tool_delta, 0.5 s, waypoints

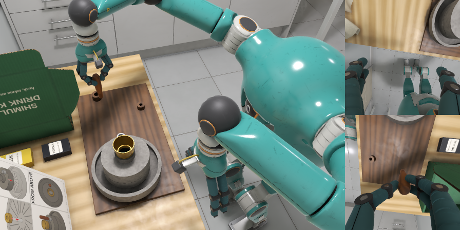R -211 686 701, 0 100 1, -87 0 -49, 12, tips 0 -14 145, 12 13 146, -12 17 147. L 94 642 331, 0 100 0, -40 0 91, 126, tips 0 75 145, 12 -74 147, -12 -74 147. Base. Camera 877, 3 77 63, 100 -4 0

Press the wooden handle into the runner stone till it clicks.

R632508468500500469488t500523488i500483492m500479491 L500500500 B500500500
